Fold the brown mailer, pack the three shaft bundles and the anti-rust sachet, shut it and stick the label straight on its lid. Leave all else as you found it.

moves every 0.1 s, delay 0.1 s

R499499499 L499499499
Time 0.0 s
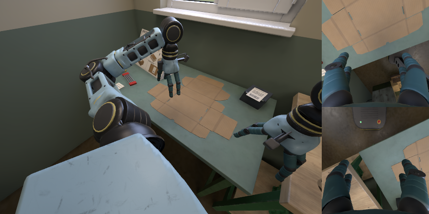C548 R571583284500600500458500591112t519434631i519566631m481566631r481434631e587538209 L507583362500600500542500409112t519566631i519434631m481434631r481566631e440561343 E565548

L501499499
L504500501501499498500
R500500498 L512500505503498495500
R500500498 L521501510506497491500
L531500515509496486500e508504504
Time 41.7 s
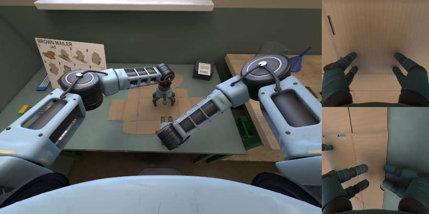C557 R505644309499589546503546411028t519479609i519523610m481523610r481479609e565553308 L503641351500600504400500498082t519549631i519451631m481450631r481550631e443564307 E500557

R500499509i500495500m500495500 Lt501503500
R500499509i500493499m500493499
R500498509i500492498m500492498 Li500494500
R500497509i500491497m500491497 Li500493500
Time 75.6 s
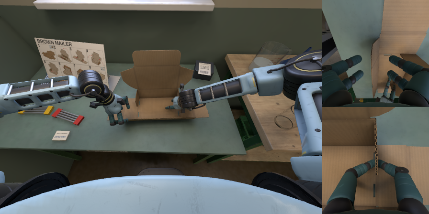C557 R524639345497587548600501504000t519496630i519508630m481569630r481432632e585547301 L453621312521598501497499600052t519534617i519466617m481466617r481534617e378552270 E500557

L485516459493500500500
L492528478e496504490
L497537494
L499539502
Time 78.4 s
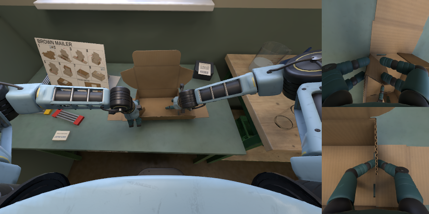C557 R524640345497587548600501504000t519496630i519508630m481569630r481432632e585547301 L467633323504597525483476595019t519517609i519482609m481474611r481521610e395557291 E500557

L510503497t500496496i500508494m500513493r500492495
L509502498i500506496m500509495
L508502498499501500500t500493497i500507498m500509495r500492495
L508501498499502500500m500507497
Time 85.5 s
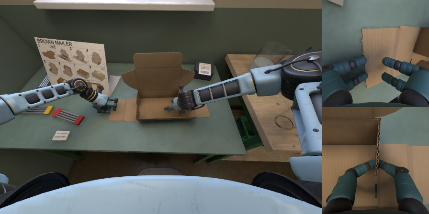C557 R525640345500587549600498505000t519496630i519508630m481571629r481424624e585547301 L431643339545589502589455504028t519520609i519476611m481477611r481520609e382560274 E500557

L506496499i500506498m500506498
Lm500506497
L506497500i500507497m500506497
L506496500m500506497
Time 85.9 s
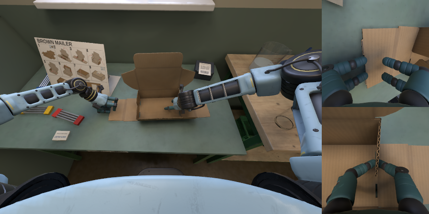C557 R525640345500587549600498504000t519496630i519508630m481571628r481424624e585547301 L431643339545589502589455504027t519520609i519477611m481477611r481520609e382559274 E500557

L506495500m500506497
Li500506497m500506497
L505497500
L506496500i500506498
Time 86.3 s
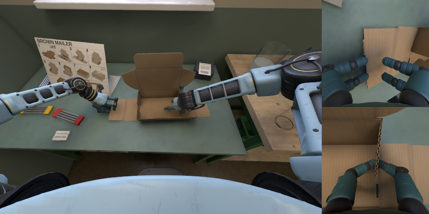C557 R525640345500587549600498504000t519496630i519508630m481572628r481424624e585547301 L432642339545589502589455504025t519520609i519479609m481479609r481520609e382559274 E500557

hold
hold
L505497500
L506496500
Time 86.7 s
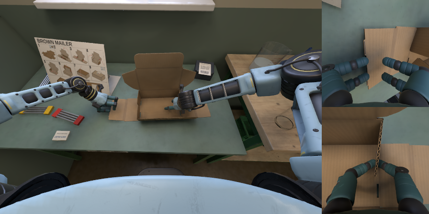C557 R525640345500587549600498504000t520496630i519508630m481572628r481424624e585547301 L432641339545589502589455504024t519520609i519480609m481480609r481520609e382559274 E500557

L506496500i500504499
hold
L506498500m500503499
L506497500
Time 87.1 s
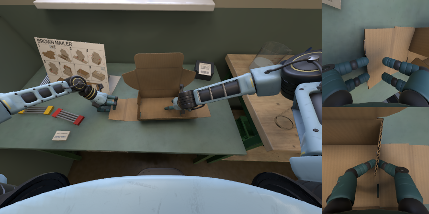C557 R525640345500587549600498504000t520496630i519508630m481572628r481424624e585547301 L432640339545589502589455504024t519520609i519480608m481481608r481520609e382559274 E500557

L506496500
hold
L506498499i500503500m500502499
L506497499e501495503
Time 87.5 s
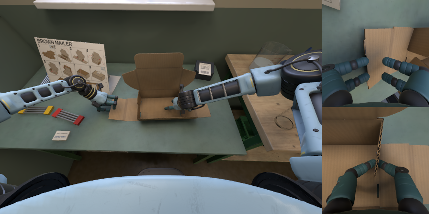C557 R525640345500587549600498504000t520496630i519508630m481572628r481424624e585547301 L432639339545589502589455504024t519520609i519480608m481480609r481520609e381558274 E500557

L506497499m500502500e501497502
Li500503500e501498502
L506498500
L506498500
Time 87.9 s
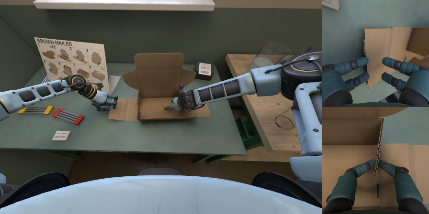C557 R525641345500587548600498504000t520496630i519508630m481572628r481424624e585548301 L433638339545589502589455504024t519520609i519480609m481480609r481520609e381557274 E500557

L506497500
Lm500502499
L508496500
L511491500
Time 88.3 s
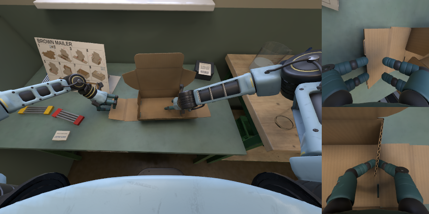C557 R525640345500587548600498504000t520496630i519508630m481572628r481424624e585547301 L433637339545589502589455504024t519520609i519479609m481480609r481520609e381557274 E500557

L516485500
L521480500
L521482500500501500500
hold
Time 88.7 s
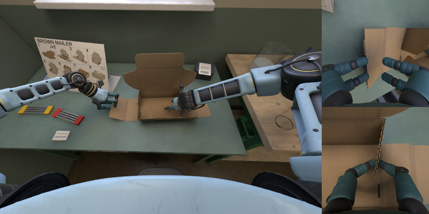C557 R525640345500587548600498504000t520496630i519508630m481572628r481424624e585547301 L437632339545589502589455504024t519520609i519480608m481480608r481520609e381555274 E500557

L511496499
Lm500500501
Li500501501m500499502
Lm500498502
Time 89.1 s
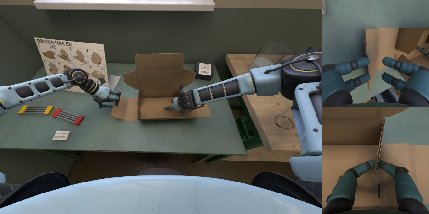C557 R525640345500588548600498504000t520496630i519508630m481572628r481424624e585547302 L439630339545589502589455503022t519520609i519481607m481482607r481520609e381555274 E500557

L506501499i500500502
L516496500m500497503
L528492500i500499502m500497503
L539492501i500499503m500496503
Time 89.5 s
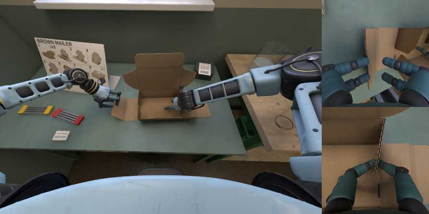C557 R525640345500587548600498504000t520496630i519508630m481572628r481424624e585548302 L440629340545589502589455503023t519520609i519481607m481482607r481520609e382554275 E500557

L543497501m500496504
L540507500499500501500i500498504m500495505
L532517499499500504500i500496505m500493505e517501522
L517521495499500507500i500494506m500491506
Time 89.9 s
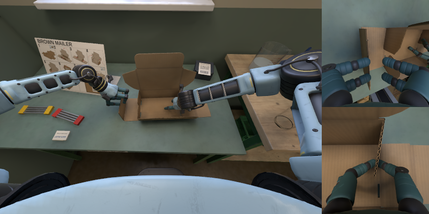C557 R524640345500587548600498504000t520496630i519508630m481572628r481424624e584548302 L453627340543590502590457504018t519520609i519486605m481486605r481520609e385554281 E500557

L501521490499501510500i500491507m500488507
L488515485500500510500i500490507m500490506
L483505482500500510500i500494503m500499500
L486501485500500508500i500497501m500503498
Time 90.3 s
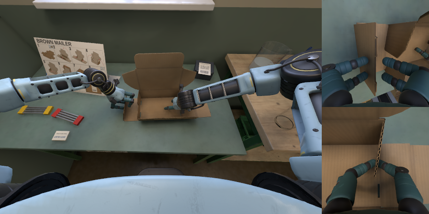C557 R524640344500588548600498504000t520496630i519508630m481572628r481424624e584547301 L452632337534594501594466504027t519520609i519477612m481476612r481520609e386553281 E500557

Li500499499
Li500502498m500503498
Li500504497
Lm500502498
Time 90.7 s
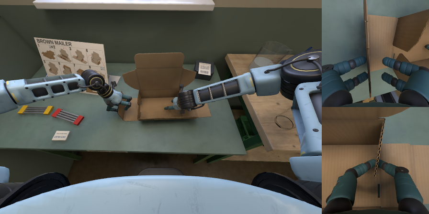C557 R524640345500588548600498504000t520496630i519508630m481572628r481424624e584547301 L449633334529596501596471504028t519520609i519476611m481478610r481520609e385552281 E500557

hold
Lm500502499
Li500501499
L501500499
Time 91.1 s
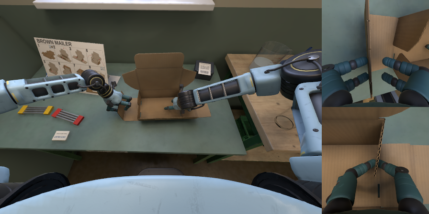C557 R524640345500588548600498504000t520496630i519508630m481572628r481424624e584547301 L449633334529596501596471504025t519520609i519479610m481480608r481520609e385552281 E500557

Lm500501500
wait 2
L500499499500500501500t500495500i500505500m500500501r500495500
L499499499501500502500
L498499499501500503500t500495500i500500499m500499500r500495500
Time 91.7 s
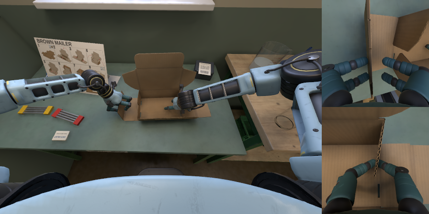C557 R524640345500588548600498504000t520496630i519508630m481572628r481424624e584547301 L449633334529596501596471504021t519517609i519481609m481480609r481518609e385552281 E500557

L497499500501500503500t500495500i500498500r500495500
L496499500501500503500t500495500r500495500
L496499500501500503500t500495500r500495500
L496499500501500504500t500495500r500495500
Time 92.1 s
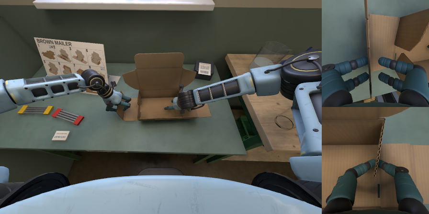C557 R524640345500588548600498504000t520496630i519508630m481572628r481424624e584547301 L448632334526597502597474503016t519511609i519479610m481479609r481512609e385552280 E500557

L496499500501500504500t500495500r500495500
L497499499501500504500t500495500r500495500
L497499499501500503500t500498500i500501499r500497500
L498500499501500502500t500500499i500504498m500503499r500499498
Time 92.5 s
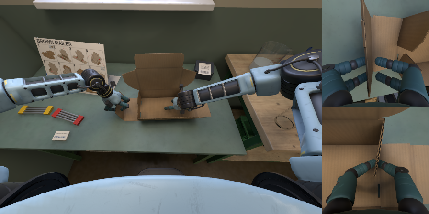C557 R524640345500588548600498504000t520496630i519508630m481572628r481424624e584547301 L446632334522597503597478503010t519505609i519479610m481479609r481507609e385551280 E500557

Lt500499498i500507496m500507497r500497496
Lt500497496i500510494m500510495r500494494
Lr500494495
Lt500496498i500507497m500506497r500494497
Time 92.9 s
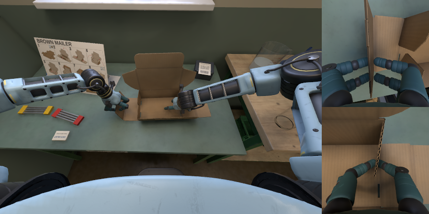C557 R524640345500588548600498504000t520496630i519508630m481572628r481424624e584547301 L446632334521598504598479503001t519503606i519486606m481486606r481503605e385551280 E500557

hold
hold
hold
L505484500500500499500
L511469500500500498500
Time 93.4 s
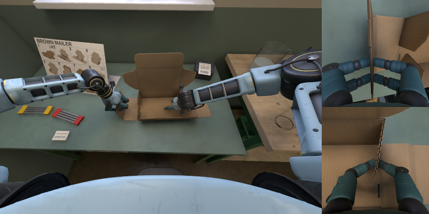C557 R524640345500588548600498504000t520496630i519508630m481572628r481424624e584547301 L446632334521598504598479503000t519502606i519487606m481487606r481502605e385551280 E500557

L519458501501500497500i500506497
L527458501
Rm500492503 L535463501500501499500e514485516
L542470501499501501500e522485524
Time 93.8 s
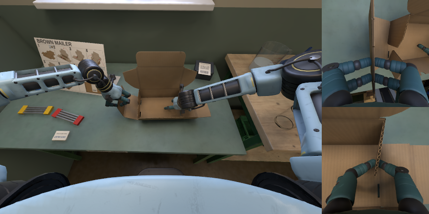C557 R524640345499588548600499504000t520496630i519508630m481571628r481423623e585547301 L454619334523597505597477503000t519502607i519487606m481487606r481502606e386547282 E500557

L547478502499500504500m500504498r500495496e531485531
L547486501500500506500t500497498e535488532
L535492500500500505500i500505497
L520496500r500494494
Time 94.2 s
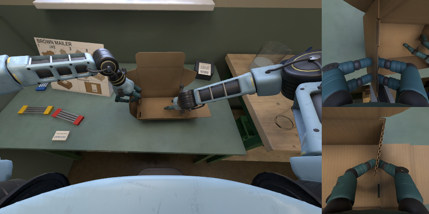C557 R524640345499588548600499504000t520496630i519508630m481572628r481423624e584547301 L467613334518598504598482503000t519503607i519487606m481487606r481503607e396542291 E500557

hold
hold
hold
L501501499t500497498i500504498m500503499r500495496
Lt500499499i500501499m500501499r500498498
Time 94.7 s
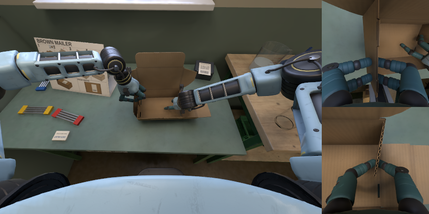C557 R524640345499588548600499504000t520496630i519508630m481572628r481423624e584547301 L469613334517598504598483503000t519503607i519487606m481487606r481503607e397542292 E500557

Lt500501500i500499500m500499500r500501500
Lt500503500i500497500m500497500r500503500
Rr500500499 Lt500505500i500495500m500495500r500505500
Rr500501499 L500499500t500518500i500485506m500485507r500522500
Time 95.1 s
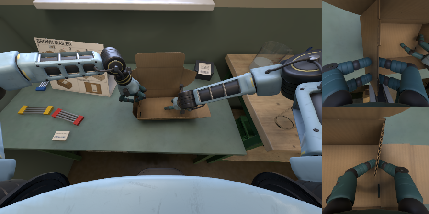C557 R524640345499588548600499504000t520496630i519508630m481572628r481423624e584547301 L469613334517598504598482503004t519505608i519484607m481485606r481505608e397542292 E500557

Rr500501500 Lt500528509i500471521m500471522r500532510
Lt500526511i500478522m500475523r500526511
Lt500516508i500487515m500481517
Li500494506m500489508
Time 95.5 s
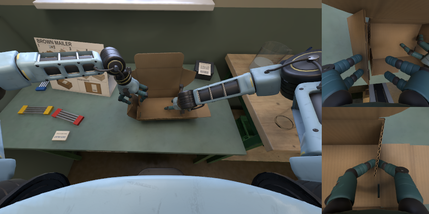C557 R524640345500587548600498504000t520496630i519508630m481572628r481424623e584547301 L469613335517598504598482503060t519535618i519459628m481456629r481535618e397542292 E500557

Li500496503m500497503
Li500497502m500505496
L498498499500500499500m500508490
L487487499500500493500i500500501m500506489
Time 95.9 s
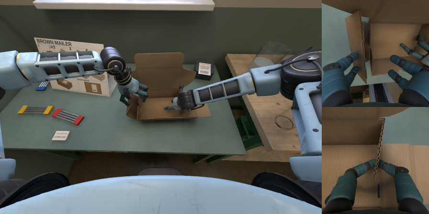C557 R524640345500587548600498504000t520496630i519508630m481572628r481424623e584547301 L469613334518598504598482503066t519537619i519454631m481457628r481536619e397542292 E500557

L473477499501501485500i500501500m500507489
L458479499501501479500m500503495
L450489498501501476500m500503497
L448500498501501476500i500504495
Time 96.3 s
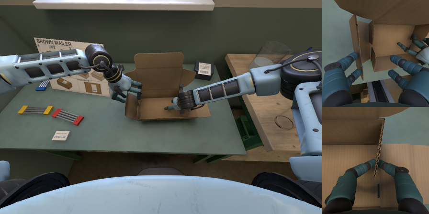C557 R524640345500587548600498504000t520496630i519508630m481571628r481424623e584547301 L461607334533594505594467502066t519537619i519455631m481462619r481536619e384545279 E500557

L450506498501501476500i500507489
L456512498500501476500i500507489
L461517498500501476500
L468523499501500476500i500502496
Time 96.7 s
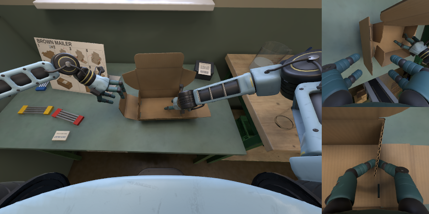C557 R524640345500587549600498504000t520496630i519508630m481572628r481424623e584547301 L446609334557582504582443501058t519537619i519462622m481463619r481537619e376551265 E500557

L475528499501500477500
L490539500501500481500
L506545500501500486500
L520530500499498494500e506510512
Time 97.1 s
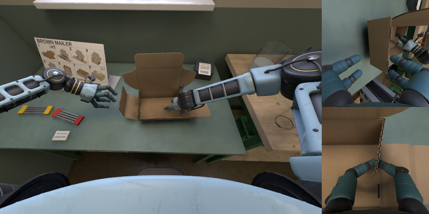C557 R524640345500587549600498504000t520496630i519508630m481572628r481424623e584547302 L439618334576565504565424500057t519537619i519464619m481463619r481537619e376557264 E500557

L526508498497494501500e503498508
L525493496497488504500
L523490493498482504500
L520492492499478503500
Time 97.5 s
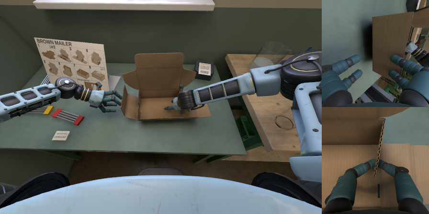C557 R524640345500587548600498504000t520496630i519508630m481572628r481424623e584547301 L446623333576565509564424507057t519537619i519464619m481463619r481537619e376556264 E500557

L520494491499476503500
L519495490499475502500
L520496487499475502500
L520496486499475502500
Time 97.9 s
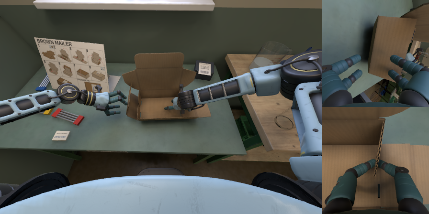C557 R524640345500587548600498504000t520496630i519508630m481572628r481424623e584547302 L452621331568568527563427525057t519537619i519464619m481463619r481536619e374554258 E500557

L520496485499475501500
L521496485499476501500
L522497485499476501500
L526498487499477502500
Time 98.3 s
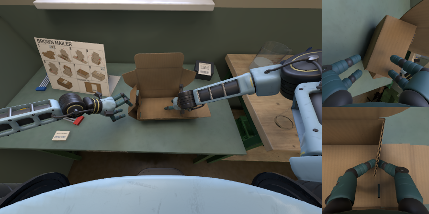C557 R524640345500587548600498504000t520496630i519508630m481572628r481424623e584547302 L458621326557570543555428543057t519537619i519464619m481463619r481536619e373554256 E500557

L530500489499479502500
L533502491499483502500
L533504494498488502500e517511540
L525503502499495501500e516505533
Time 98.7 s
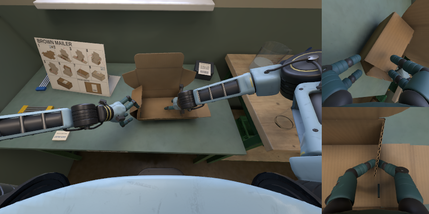C557 R524640345500587548600498504000t520496630i519508630m481572628r481424623e584547302 L468621322544572553546431556057t519537619i519463619m481463619r481537619e377558266 E500557

L516503510499502501500
L508502516499506502500
L505503518497507503500
L505505516492505507500
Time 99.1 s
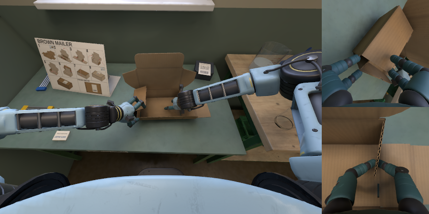C557 R524641345500588548600498503000t520496630i519508630m481571628r481424623e584548302 L472622325544574551548433556058t519537619i519463619m481463619r481537619e380557273 E500557

L505508512487503511500
L505511508484502515500i500501500
L505512506483501516500
L504508503487501512500
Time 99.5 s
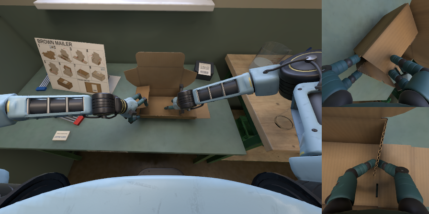C557 R524641345501588548600498503000t520496630i519508630m481571628r481424623e584548302 L473625328536585539557447563058t519537619i519463619m481463619r481537619e387554283 E500557

L502504502i500501500
hold
hold
Rr500502501 Li500502500r500499500
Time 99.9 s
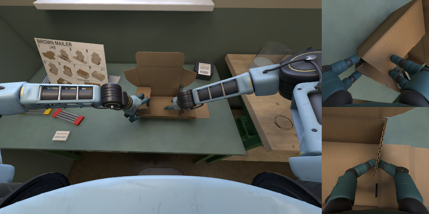C557 R524641345501588548600498503000t520496630i519508630m481570628r481424623e583548302 L474626328530590531561457566058t519537619i519463619m481463619r481537619e390553286 E500557

hold
Rr500503501 L499506501497500504500t500488490i500501500m500512491r500487490
L499513501492500508500
L498520500488500512500t500490492m500503498
L499523500485500514500t500490498m500495504r500491496e529499525
